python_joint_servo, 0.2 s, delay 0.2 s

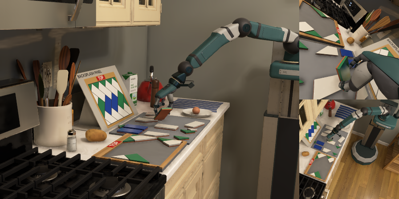R joints 47 71 60 11 -4, 574 -539 90, -1 -4 -100, 71 -70 2, 31, tips 16 15 124, 16 77 125, 6 45 63. Torso joints 852. Base. Camera 2365 109 540, -91 -36 -20, -38 93 3
arm.servo_j([0.827, 1.237, 1.040, 0.196, -0.065])
arm.gripper.move(0.031)
arm.move_thumb(0.016, 0.015, 0.124)
arm.move_index(0.016, 0.077, 0.125)
arm.move_middle(0.006, 0.045, 0.063)
torso.move(0.852)
base.move(0.000, 0.000, 0.000)

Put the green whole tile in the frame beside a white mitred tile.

arm.servo_j([0.836, 1.245, 1.027, 0.222, 0.002])
arm.gripper.move(0.016)
arm.move_thumb(0.016, 0.027, 0.123)
arm.move_index(0.016, 0.067, 0.124)
arm.move_middle(0.007, 0.045, 0.063)
